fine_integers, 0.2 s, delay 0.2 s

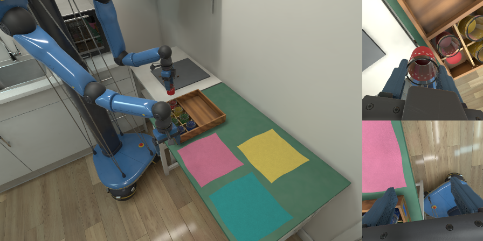R 636 -151 162, 0 0 -100, -50 -87 0, 94. L 392 257 159, 0 1 -100, 24 -97 -1, 53. Base. Camera 1019 -601 920, -39 58 -71, 87 49 -7
63581,-15111,16164,30331,-8104,-17,9400,39233,25653,15949,-31099,-3817,-51,5251,0,0,0

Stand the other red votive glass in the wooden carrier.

63587,-15104,16180,30336,-8105,-16,9400,39602,17645,15910,-31177,-3827,-59,4770,-3,9,-3
